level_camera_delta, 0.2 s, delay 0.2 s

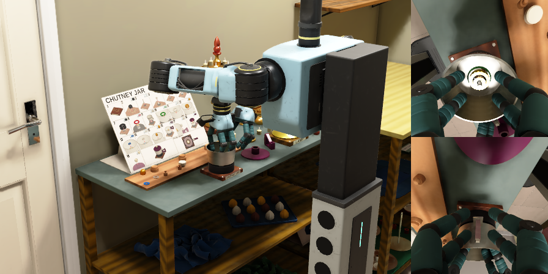R 100 807 2008, -25 90 -36, 82 0 -57, 24, tips 18 -20 131, 19 20 131, -19 20 131, -19 -20 131. L 48 801 1941, -1 100 1, -46 -1 89, 40, tips 18 28 131, 19 -28 131, -19 -27 131, -19 27 131. Base. Camera 887, 0 36 93, 100 1 0

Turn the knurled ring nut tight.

R499500501500500500501t500500500i500500500m500501500r500500500 L499507499500499500478t500488500i500512500m500511500r500489500
